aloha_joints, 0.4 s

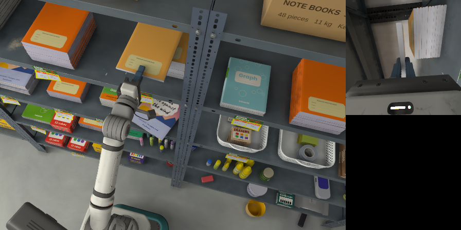R joints 0 -11 65 -5 37 94, 518 -11 1524, 100 -5 -1, -1 1 -100, 9. Torso joints 306. Camera -23 -230 2345, 44 8 -89, 25 -97 4
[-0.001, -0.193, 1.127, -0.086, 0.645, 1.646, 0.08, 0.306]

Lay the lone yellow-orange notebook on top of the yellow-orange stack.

[0.067, -0.187, 1.118, 0.007, 0.643, 1.568, 0.01, 0.306]
